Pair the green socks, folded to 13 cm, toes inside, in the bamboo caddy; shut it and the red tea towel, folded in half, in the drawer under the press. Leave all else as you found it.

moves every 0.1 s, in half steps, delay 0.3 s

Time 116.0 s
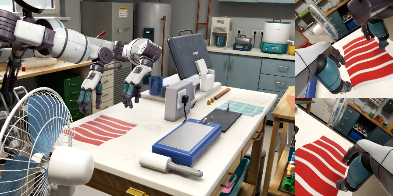C516 R441611594503600497455499411060t521517654i530598655m506598655e356521572 L486601593498600501545500589061t521483653i529402654m506402654e464563715

L474520462500510500500e475486450
L487510482500506500500
hold
hold
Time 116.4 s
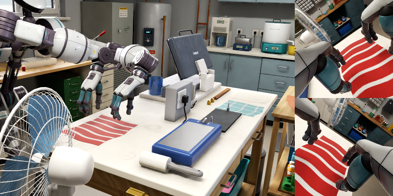C516 R441611594503600497455499411060t521517654i530598655m506598655e356521572 L475610575496600502561501580061t521483653i529402654m506402654e455564696

hold
hold
R498504498 L500504498
R497520491500498500500 L499520496500498500500
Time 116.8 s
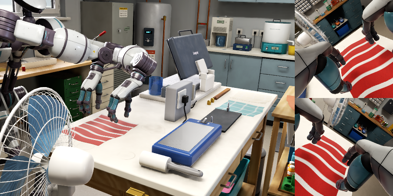C516 R441611594503600497455499411060t521517654i530598655m506598655e356521572 L474611573496600502563501578061t521483653i529402654m506401654e454562692

R496536487500496500500 L497538493500494500500
R494546485500494500500 L497546491
R496544485 L497544491500496500500
R495538491 L497538495
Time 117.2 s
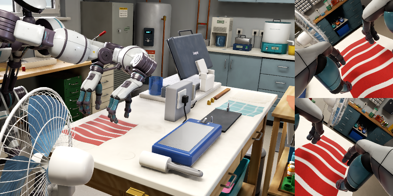C516 R441612593503600497455499411060t521517654i530598655m506598655e356522571 L474613572496600502562501578061t521483653i529402654m506401654e453563692

R497530495e500510498 L498530498
R498526500 L498526500
R500522500 L498524500
R500516500 L500516500
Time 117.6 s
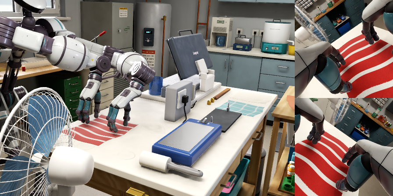C516 R440621590503600498458499409060t521517654i530598655m506598655e356527570 L473622571496600502560501580061t521483653i529402654m506401654e452568692

hold
R500506498500498500500 Lt500499500
R502506498
hold
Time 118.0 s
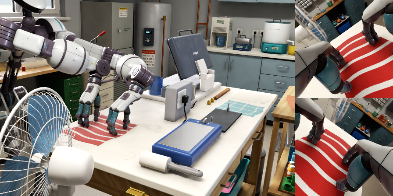C516 R439625591503600497458499409060t521518653i530598655m506598655e356529570 L473625571496600501560501580061t521483653i529402654m506402654e451570691

Rt499502500i500498500m500498500 Lt500497500i500502500m500501501
R501508496t500506500i500495500m500495500 L500510498t500494500i500505500m500504501
R499508494 L499508496
R497508491i500495500m500495500 L497508493i500505500m500505500
R497508491t500505500i500495500m500495500 Lt500495500i500505500m500505500
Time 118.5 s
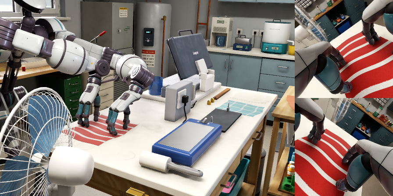C516 R439625591504600498458499409060t522518653i530598655m506598655e356529570 L473625571497600501560501580061t521483653i529403654m506402654e451570691

R497508491t500505500i500495500m500495500 L497510493i500505500m500505500
R499508492i500495500m500495500 L497508493i500505500m500505500
R499508492t500506500i500495500m500495500 L497508493t500494500i500505500m500505500
R497508491i500495500m500495500 L497508493i500505500m500504500
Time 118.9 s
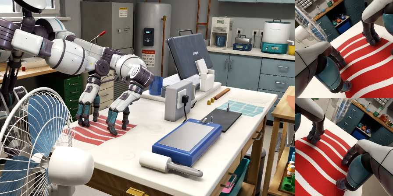C516 R439625590504600498458500409051t522521654i530592655m506592655e355529569 L472625570496600501560501580052t521480653i529409654m506406654e451570691

R497508491t500507500i500495500m500495500 L497508493t500494499i500505500m500504500
R497508493t500507499i500495500m500495500 L497510493t500493499i500505500m500504500
R497508493t500508499i500495500m500495500 L497508493i500505500m500504500
R497508491t500507499i500495500m500495500 L497508493t500495500i501505500m500504501
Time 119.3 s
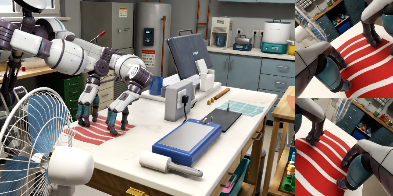C516 R439625589504600498458500409042t521523654i530585655m506586655e354529568 L471625569496600502560501580044t521478654i529415654m506412654e450570689

R497508491t500506500i500495500m500495500 L497508493t500495500i501505500m500504501
R497508493i500495500m500495500 L497508493t500495500i500505500m500504501
R497508493t500505500i500495500m500495500 L499508494t500494500i500505500m500504500
R497508491t500506500i500494500m500495500 L499508494t500494500i500505500m500505500
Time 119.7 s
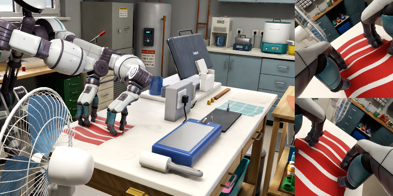C516 R438625587504600498458500409030t521529653i530579655m506580654e353529568 L471625568496600502560501580034t521473653i530421655m506417654e450570688

R495508491t500507500i500494500m500495500 L497510493t500494500i500505500
R495508491t501507500i500494500m500495500 L497510493t500492500i500505500m500504501
R497508491t500507500i500494500m500495500 L497510493i500506500m500504501
R497508491t500507500i500494500m500495500 L497510491t500491499i500506500m500505500
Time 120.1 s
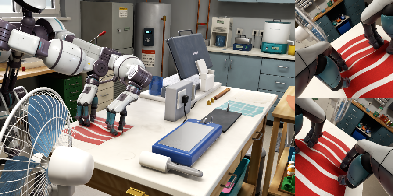C516 R438625586504600498459500409020t521533654i530573655m506574655e353529567 L470625567496600502560501580025t522470654i530427655m506422654e449570688

R497510491t500507500i500493500m500495500 L497510493t500491499i500506500m500505500
R497510491t500508499i500494499m500495500 L497510493t500491499i500506499m500505500e498498498
R497510491t500503499m500495500 L497510493m500505500
R497510491t501508498i500495498m500498499 L497510493t500493499m500505500
